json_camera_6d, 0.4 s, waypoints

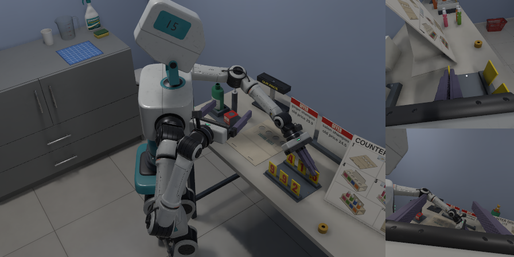R 132 -66 1414, 55 -49 68, 84 28 -47, 128. L 516 186 1728, 49 86 -18, -82 38 -42, 3. Base. Camera 1323, -4 -78 -63
{"right": {"position": [0.132, -0.066, 1.414], "rotation": [-0.036, -0.825, -0.565, 0.836, 0.284, -0.469], "gripper": 0.128}, "left": {"position": [0.516, 0.186, 1.728], "rotation": [0.294, -0.350, -0.890, -0.823, 0.380, -0.421], "gripper": 0.003}, "base": [0.000, 0.000, 0.000]}

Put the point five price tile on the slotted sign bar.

{"right": {"position": [0.132, -0.066, 1.414], "rotation": [-0.036, -0.825, -0.565, 0.836, 0.284, -0.469], "gripper": 0.128}, "left": {"position": [0.506, 0.052, 1.651], "rotation": [0.295, -0.350, -0.889, -0.819, 0.386, -0.424], "gripper": 0.000}, "base": [0.000, 0.000, 0.000]}
